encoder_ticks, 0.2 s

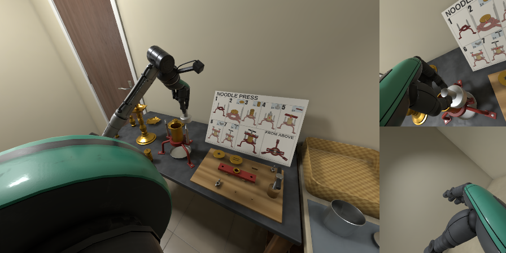R joints 6 13 62 128 87 -63 44, 385 -448 376, 71 70 11, 67 -71 21, 96, tips 15 -12 123, 21 106 124, 4 106 125, -13 107 122, -28 104 102. L joints 3 65 41 121 54 -107 38, 389 492 286, 0 -1 -100, -82 -58 1, 6, tips 15 -31 124, 16 -59 126, 7 -45 63, -10 -43 56, -22 -42 51. Torso joints 265. Base. Head 52 29. Camera 102 72 520, 49 69 -53, 78 -62 -8
2117,2200,2759,3507,3036,1326,2549,96,15,-12,123,21,106,124,4,106,125,-13,107,122,-28,104,102,2080,2793,2509,3420,2664,836,2484,6,15,-31,124,16,-59,126,7,-45,63,-10,-43,56,-22,-42,51,265,0,0,2048,2635,2376

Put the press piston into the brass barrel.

2117,2200,2759,3507,3035,1326,2550,96,15,-12,123,21,106,124,4,106,125,-13,107,122,-28,104,102,2056,2754,2571,3365,2632,852,2378,0,17,-46,120,18,-44,121,7,-45,64,-10,-43,56,-21,-41,52,265,0,0,2048,2635,2376
